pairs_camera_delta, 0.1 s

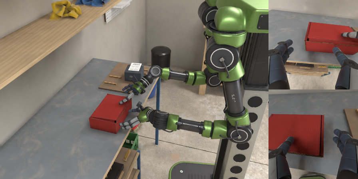R -65 40 1612, -77 45 46, 16 -55 82, 109, tips 0 -63 146, 12 63 147, -12 63 147. L -39 153 1441, -85 21 49, 32 -53 78, 110, tips 0 64 145, 12 -63 146, -12 -63 147. Base. Camera 1026, -2 -83 -55

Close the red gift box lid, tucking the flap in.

R: position x=+4 y=+15 z=+9 rotation rx=+0.1 ry=+0.0 rz=-0.2 grip=+1 thumb thumb_x=+0 thumb_y=+0 thumb_z=+0 index index_x=+0 index_y=+0 index_z=+0 middle middle_x=+0 middle_y=+0 middle_z=+0 | L: position x=+0 y=+0 z=+0 grip=-1 thumb thumb_x=+0 thumb_y=+0 thumb_z=+0 index index_x=+0 index_y=+0 index_z=+0 middle middle_x=+0 middle_y=+0 middle_z=+0 | base forward=+0 left=+0 turn_left=+0.0
